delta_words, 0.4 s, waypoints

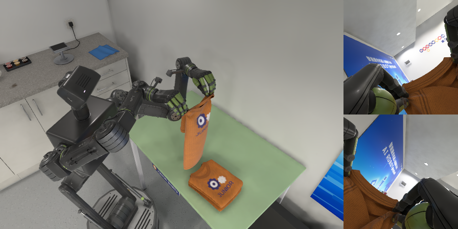R 25 664 740, 68 61 -41, 52 -79 -33, 0, tips 16 37 124, 21 50 125, 4 48 124, -13 47 122, -27 49 109. L 128 664 843, 39 61 -69, -33 79 52, 0, tips 16 -40 124, 21 -52 126, 3 -51 124, -13 -47 122, -28 -49 109. Base. Camera 1986, -3 68 73, 100 4 0

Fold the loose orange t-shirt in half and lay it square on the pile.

R right 0t505541476i497474486m501490494r500501500l500500500 L right 0t505461476i498526487m501509495r500500500l500500500 B500500500
